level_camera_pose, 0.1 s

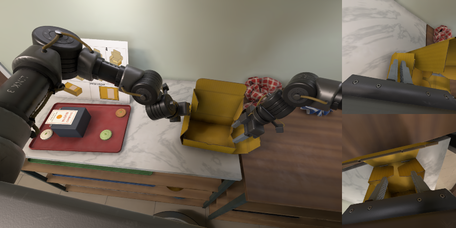R 270 598 355, -36 93 5, -17 -1 -98, 64. L 54 562 437, 42 76 50, 91 -38 -18, 8. Base. Head 11 53. Camera 671, 0 80 60, 100 0 0
R567650339464593505483499402064 L514640359542576550591462482008 B500500500 E500500

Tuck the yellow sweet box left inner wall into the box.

R567651339464593504483498401064 L518644358529580552596479480048
